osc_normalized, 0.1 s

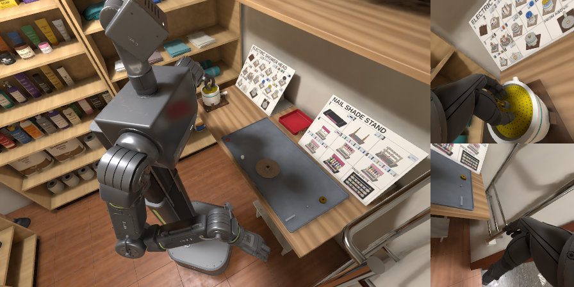R 380 -199 138, 0 0 -100, 100 0 0, 81, tips 13 -10 103, 18 89 104, 3 90 105, -11 90 102, -24 88 86. L -44 692 131, 0 -2 -100, -45 -89 2, 33, tips 12 -16 105, 20 -62 106, 5 -62 105, -9 -35 54, -18 -33 49. Base. Camera 399 -407 925, -26 60 -75, 96 27 -11

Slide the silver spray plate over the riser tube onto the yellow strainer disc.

[0.000, 0.000, 0.000, 0.000, 0.000, 0.000, -1.00, 0.000, 0.000, 0.000, 0.000, 0.000, 0.000, 0.000, 0.000, 0.000, 0.000, 0.000, 0.000, 0.000, 0.000, 0.000, 0.067, -0.021, 0.100, 0.001, 0.000, -0.036, 0.17, 0.000, 0.000, 0.000, 0.000, 0.000, 0.000, 0.000, 0.000, 0.000, 0.000, 0.000, 0.000, 0.000, 0.000, 0.000, 0.000, 0.000, 0.000]
